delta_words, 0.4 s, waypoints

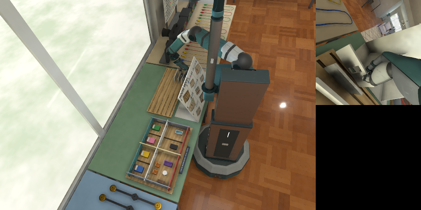R 50 1339 1210, -12 95 -29, 94 1 -35, 0, tips 16 39 124, 20 55 125, 4 54 125. Base. Camera 2203, -10 82 57, 99 12 0

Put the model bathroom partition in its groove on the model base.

R up 159 tipaway 0 close 1t503522490i499488495m500492496
